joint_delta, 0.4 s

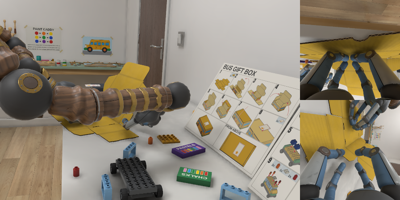R joints 55 43 -68 70 104 -87 -41, 702 -218 68, -2 90 -43, 74 31 60, 53, tips 0 -36 179, 35 0 179, 1 37 179, -35 0 179. L joints 32 53 -116 118 -2 -85 43, 589 -59 22, 72 -14 -67, -34 78 -53, 18, tips 0 15 173, 14 -3 174, 0 -23 178, -23 0 178. Torso joints 322. Base. Camera 191 -1131 371, 53 82 -23, 84 -53 6

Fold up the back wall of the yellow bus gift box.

R517495490529480511525497t500503500i498500500m499496500r502500500 L497498497492492500503510t500509505i509503504m500500500r500500500 B500500500
